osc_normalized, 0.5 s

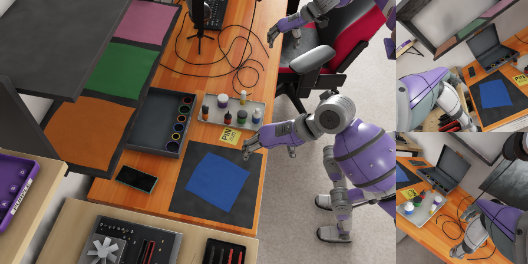R 455 -260 228, 0 0 -100, 100 0 0, 75, tips 15 2 124, 21 92 126, 4 92 125, -12 93 122. L 509 315 362, 0 0 -100, -100 0 0, 96, tips 15 12 123, 21 -106 124, 4 -106 125, -13 -107 122. Base. Camera 613 810 1128, 9 -57 -82, -99 -15 -1

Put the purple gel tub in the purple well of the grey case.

[0.000, 0.000, 0.000, 0.000, 0.000, 0.000, -0.57, 0.000, 0.000, 0.000, 0.000, 0.000, 0.000, 0.000, 0.000, 0.000, 0.000, 0.000, 0.000, 0.000, 0.000, 0.000, 0.000, 0.000, 0.000, -1.00, 0.000, 0.000, 0.000, 0.000, 0.000, 0.000, 0.000, 0.000, 0.000, 0.000, 0.000, 0.000, 0.246, 0.525, -0.039]
